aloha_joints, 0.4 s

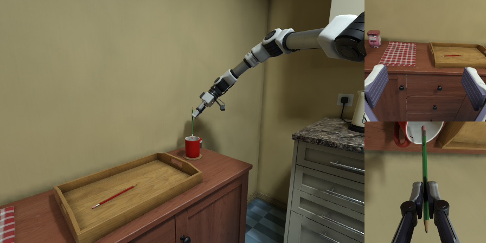R joints 134 74 72 3 -30 -51, 535 -690 216, 66 20 -73, 20 88 43, 6. L joints 121 48 100 82 -64 17, 596 343 321, 66 -75 -7, -75 -66 5, 96. Torso joints 797. Camera 522 342 412, 8 -97 -22, -100 -8 -2
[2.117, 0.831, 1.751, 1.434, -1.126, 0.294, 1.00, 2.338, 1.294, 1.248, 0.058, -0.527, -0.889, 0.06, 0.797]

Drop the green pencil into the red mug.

[2.117, 0.831, 1.751, 1.433, -1.126, 0.294, 1.00, 2.045, 1.174, 1.242, 0.681, -0.523, -1.372, 0.00, 0.797]
